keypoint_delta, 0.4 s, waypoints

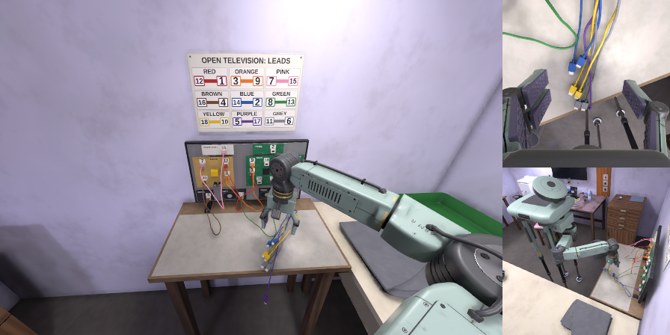R 98 454 433, 1 100 6, 92 1 -38, 90. Base. Head -3 27. Camera 562, 0 45 89, 100 0 0

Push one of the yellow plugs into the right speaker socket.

R492506500500501490498498485 B500500500
